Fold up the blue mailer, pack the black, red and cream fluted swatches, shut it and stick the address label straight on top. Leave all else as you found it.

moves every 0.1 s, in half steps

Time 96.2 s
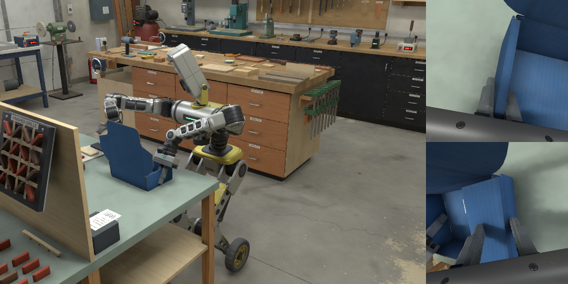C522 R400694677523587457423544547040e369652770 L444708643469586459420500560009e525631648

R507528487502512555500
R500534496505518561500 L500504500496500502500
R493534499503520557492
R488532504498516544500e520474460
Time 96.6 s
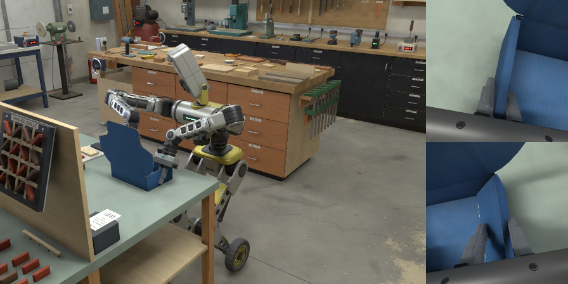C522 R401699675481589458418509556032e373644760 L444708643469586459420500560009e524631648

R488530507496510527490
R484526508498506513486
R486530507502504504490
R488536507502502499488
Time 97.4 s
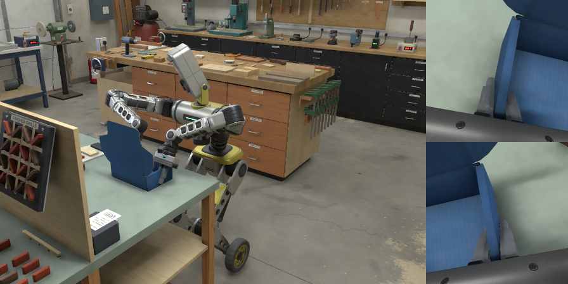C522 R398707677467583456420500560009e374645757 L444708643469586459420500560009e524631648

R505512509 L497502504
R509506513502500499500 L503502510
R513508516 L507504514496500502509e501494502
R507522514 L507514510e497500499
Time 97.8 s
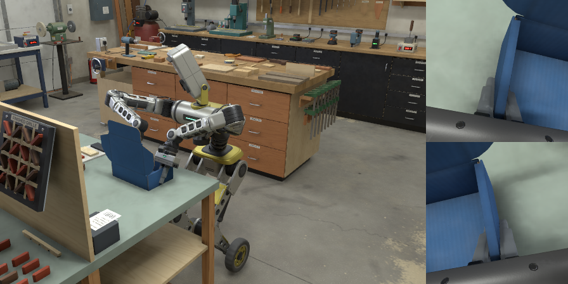C522 R399707679467585458421500561009e374645758 L445708644469585458420500561010e525631648

R500536509501498502517 L506524503497500499516e492504497
R494536510511498512500 L510528497490500489500e473500505
R490530515518500522500 L515528494482500478500
R490524512513500520500 L513526495484500483500
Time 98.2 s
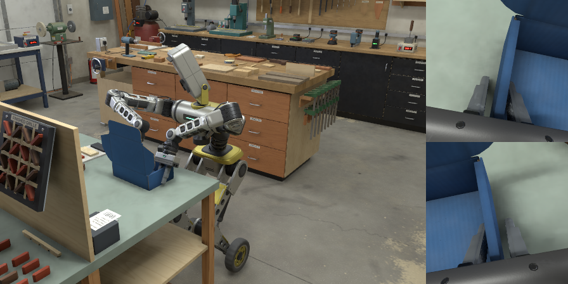C522 R399708680463585463421491560026e375644755 L446708644475585454421509561026e521629649

R495524507
hold
hold
hold
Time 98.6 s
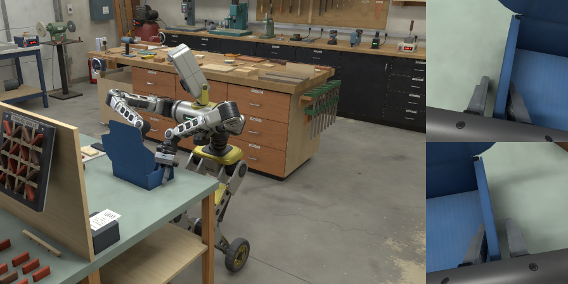C522 R398708680460585465421487560026e376643753 L447708643477585453421512561026e520628650

hold
R503480496490500494507 L498494501502498508507
R507436487482500482508 L491462500507498517508
R500394491480504488500 L489428497506500520500
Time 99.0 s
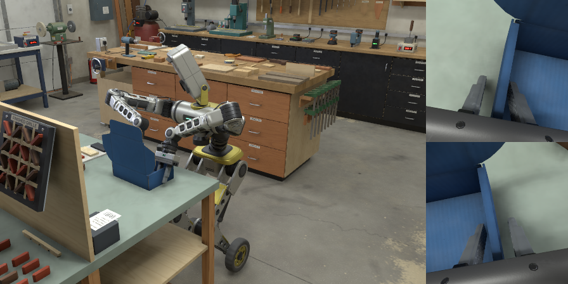C522 R399703679466586461420496560034e375643757 L446705643473586456420506560034e524628650

R489388510491512491505e503454539 L496414500505500513500
R465422545498534488500 L504418495514492509500
R440460579500554479504 L512426493526484507500
R428488599504566473500 L521444489539476506500
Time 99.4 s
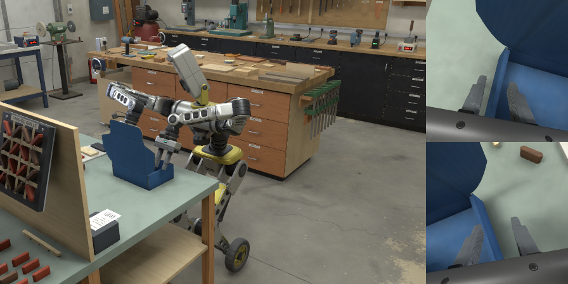C522 R392686688467588465436506577043e374637769 L447688643469588464417493556034e533625651

R427496602503570471505 L525460487548470509503
R428500603503572471500 L528474485553468511500
R428500603505572470505e495522586 L528478485555468510500
R430500603506570472500 L528478485555468510500
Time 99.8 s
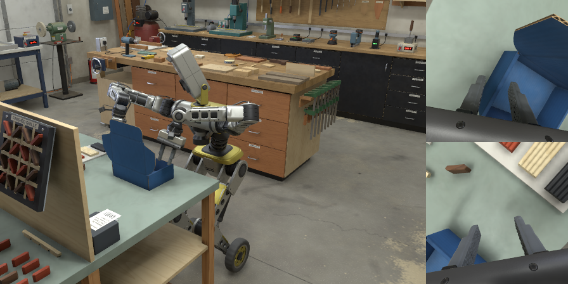C522 R377685710473595483485513598053e371642788 L452681640467594492409471529037e542630649

R429498601506570472504 L527476486553468511500
R430498600506570472500 L527476486553468511500e529524496
R432500599504570473504 L525476487555468510503e528522497
R437514592504566473500 L524474485555468510500
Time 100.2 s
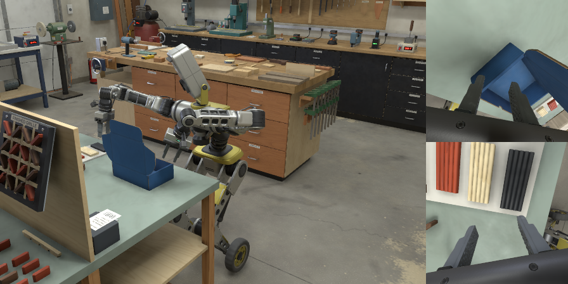C522 R362685731489599496537508592061e372649803 L458675637459589520409460493040e549635648

R446534578504556478500 L524474485553468511500
R465560550503536485500 L525474483553468511500
R483572524502518495500 L523474483550470510500
R495552507 L515482490532482506500
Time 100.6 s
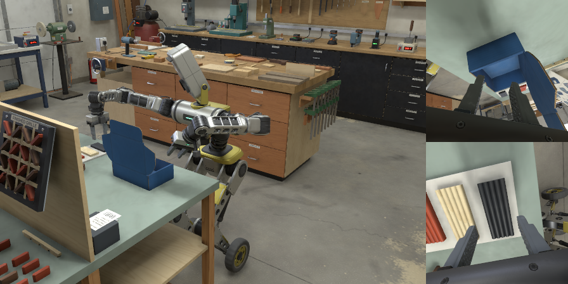C522 R355695743500600499563501578061e374656811 L463669633445573541418463457040e554641647

R498520501 L505494497
R499502498500500500500
hold
hold
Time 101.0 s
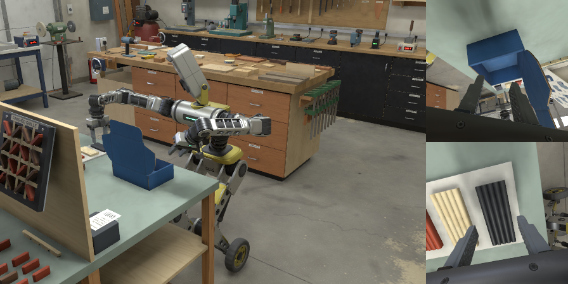C522 R354698743500600499563500577061e374656811 L464669633444571543419465453040e555642647

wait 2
L501502502
hold
L500500500500498500500
hold
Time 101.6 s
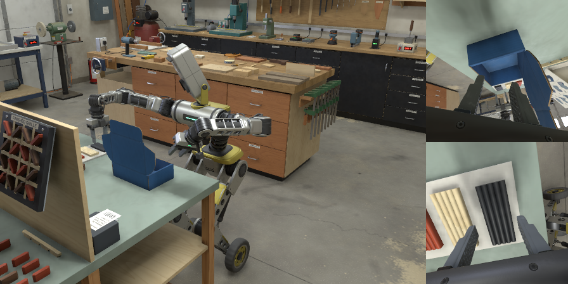C522 R354698743500600499563500577061e374656811 L464669633444571543419465453040e555642647

hold
R500528500
R502554499500502500500
R501554502
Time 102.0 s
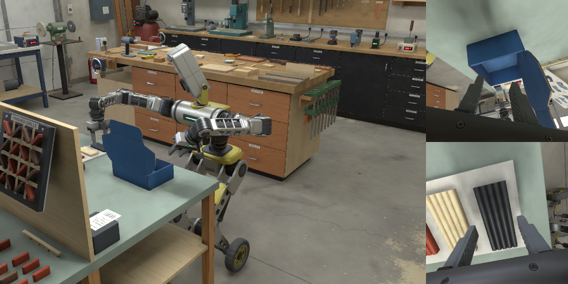C522 R354703743500600500564500577061e374657812 L464669633444571542420465452040e555642647

R501536502500500500481
R500520500500500500500
hold
hold
R500502500500500500492
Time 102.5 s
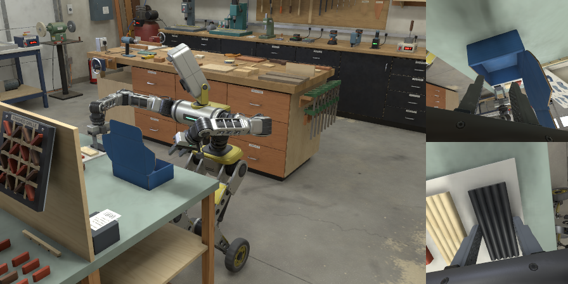C522 R354707743500600499564501577049e374658812 L464669633444571542420464452040e555642647

R500468500 L500500500
R504428498
R512402489e496470484
R524406476e493460470
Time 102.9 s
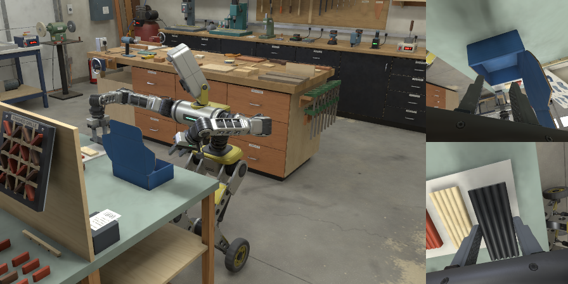C522 R355695742500600499564501577049e374655811 L464669633444571543420465452040e555642647

R545432452e490458455
R566462427e488456439
R579484413502498499500
R584496411
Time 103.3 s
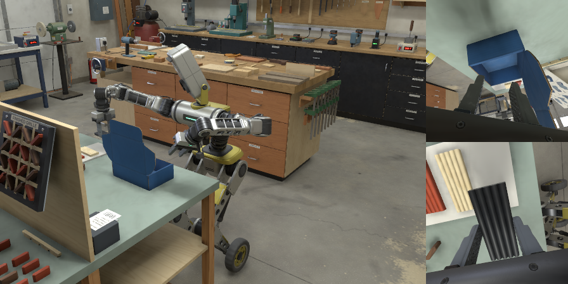C522 R368685728499600500564500577049e372646798 L464668633444571543420465452040e555642647

R584502411499498498500
R583500409497498499500
R583500409e510464407
R583498409e517464403
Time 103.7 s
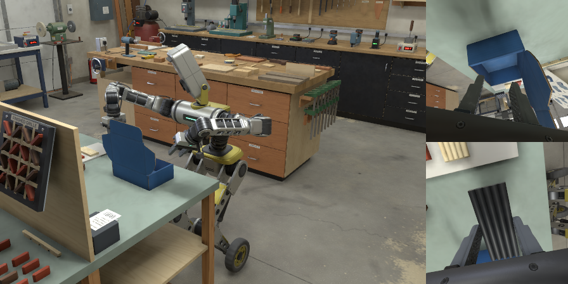C522 R386685709500600500563500578049e372639779 L464669633444571542420465452040e555642647

R583498409500498500500e524470399
R583500409e531476396
R583500409e539482398
R583500409497498499500e545486402
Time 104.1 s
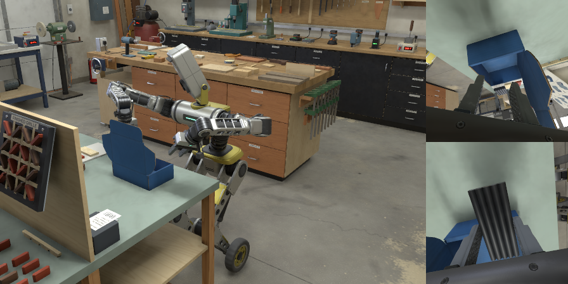C522 R403685690500600500562500579049e378633757 L464669633444571542420465452040e555642647

R583500409
R582500412
R576508417500498500500
R564516428
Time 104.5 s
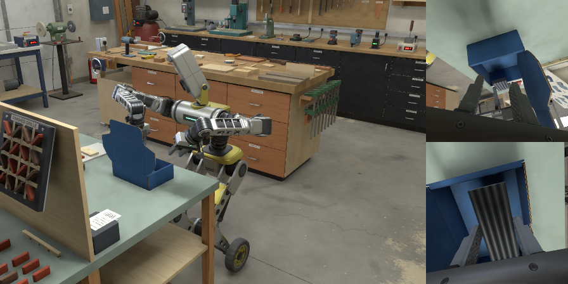C522 R421686671500600500561500579049e391633737 L464669633444571542420465452040e555642647

R539514457
R512506485
hold
R498498501
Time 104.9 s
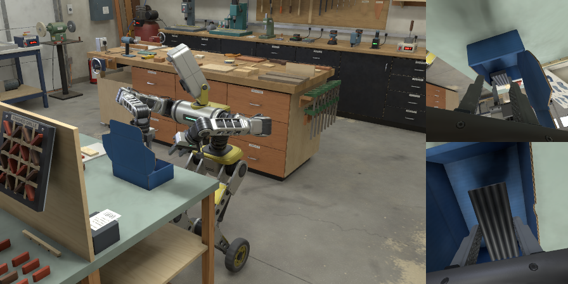C522 R426687665500600500561500580049e396634731 L464669633444571542420465452040e555642647

hold
hold
hold
R498498501
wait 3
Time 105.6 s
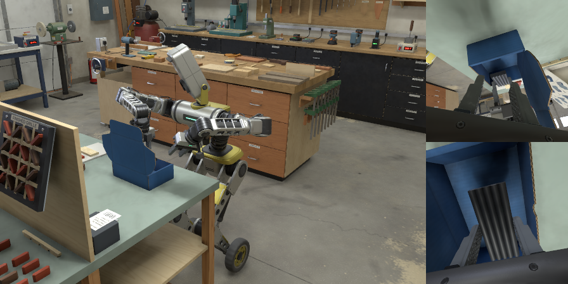C522 R426687665500600500561500580049e396634731 L464669633444571543420465452040e555642647

R498534501
R498570501
R498588501500498500500
R498582501e490530494
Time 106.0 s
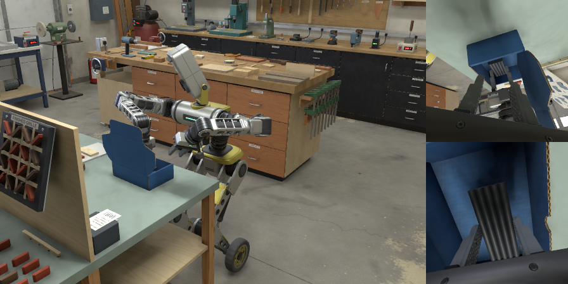C522 R425701666500600500560500580049e393639730 L464669633444571543420465452040e555642647

R500562500 L500500500
R500540500
R500522500
R500510500500500500511
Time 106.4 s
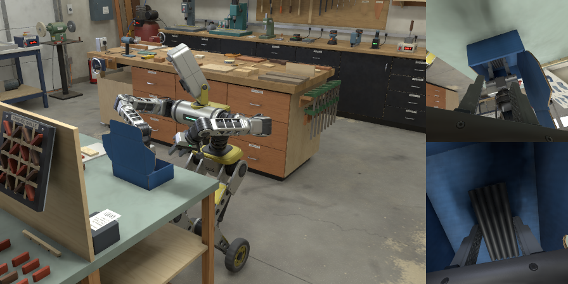C522 R425709666500600500560500580049e393643729 L464669633444571542420465452040e555642647

hold
R500502500
hold
R500492500
R500454500
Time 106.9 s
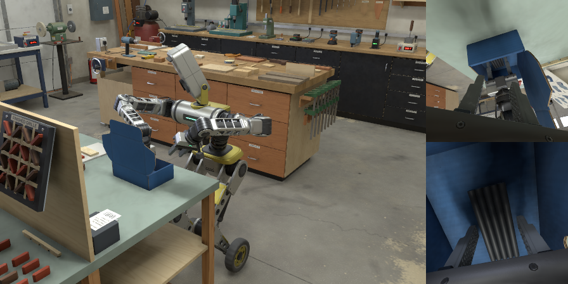C522 R425709666500600500560500580060e393643729 L464669633444571543420465452040e555642647

R496412502500500500503
R486394512
R470404525500500500500
R440440545500502500500
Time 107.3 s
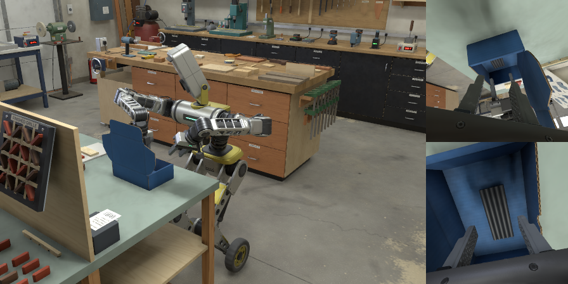C522 R422689668500600499560501580063e392635734 L464669633444571543420465452040e555642647

R414476563e446488578
R401496574500502500500
R402500576500502500500
R401500574
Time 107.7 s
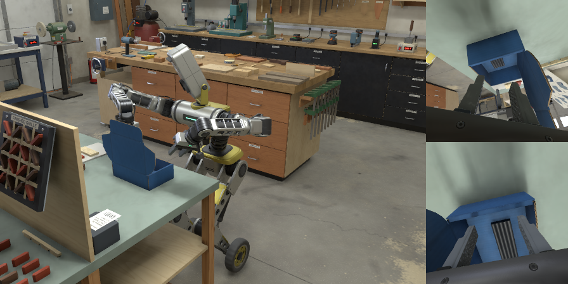C522 R403686683500600499561501579063e380634752 L464669633444571543420465452040e555642647

R400502573502502499500
R397502570502504499500
R393502563e477514573
R387500552501502502500
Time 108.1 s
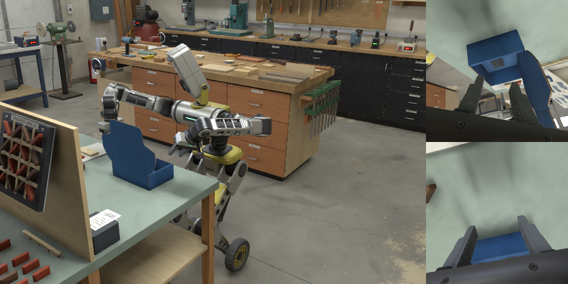C522 R381686698501600499563500578063e373639769 L464669633444571543420465452040e555642647

R385498543501502502500
R383500539500504500500
R382502537
R381502535501502502500
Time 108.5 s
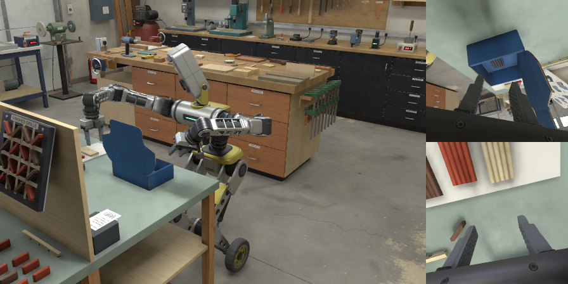C522 R356686706501600499564500577063e371642777 L464669633444571542420465452040e555642647

R383502535501502502500
R386508533
R396520530499502503500
R424546519e498514483
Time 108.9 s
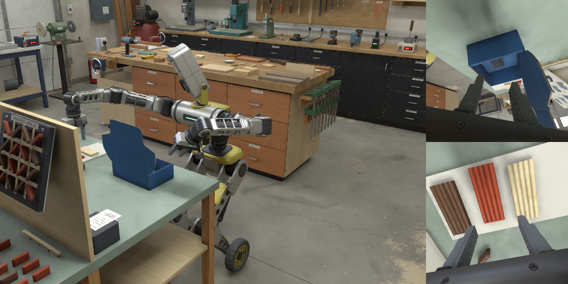C522 R332688714501600499565500576063e370645774 L464669633444571542420465452040e555642647

R455564510
R481548503
R494518501
hold
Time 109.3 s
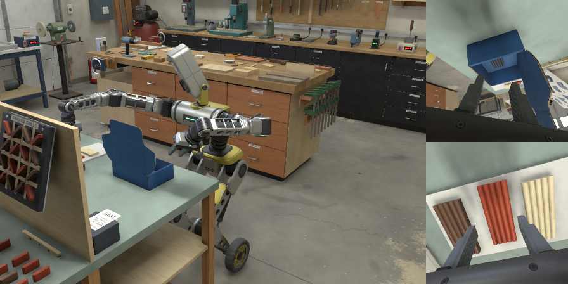C522 R326698716500600499565501576063e370648774 L464669633444571543420465452040e555642647

hold
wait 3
R501500497
hold
hold
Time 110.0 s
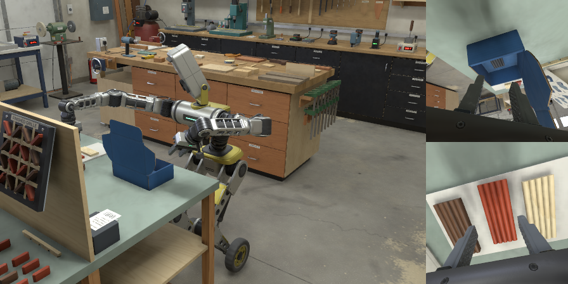C522 R326697715500600499565501576063e370648773 L464669633444571543420465452040e555642647

hold
R502530504500502500497
R503554505
R501556506
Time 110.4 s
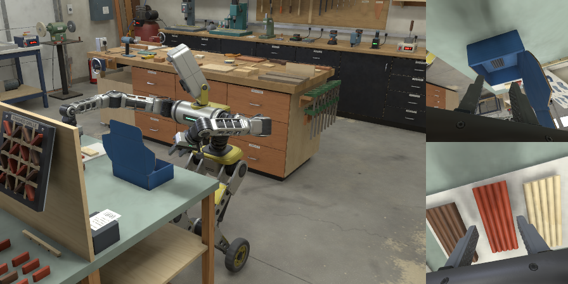C522 R327705716500600499566501575060e369650775 L464669633444571543420465452040e555642647

R501536502500502500482
R500518500
R500512500
hold
R500506500501500497492
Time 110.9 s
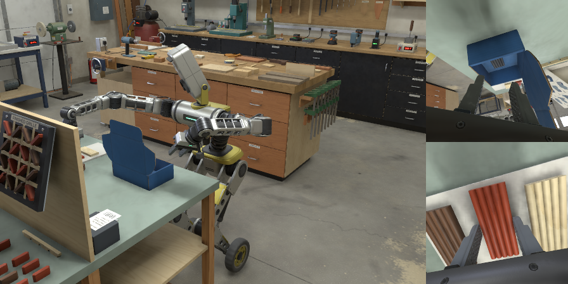C522 R327707716499600499566501575049e369652775 L464669633443571542420464452040e555642647

R500470500
R503428501
R520398494
R541402488
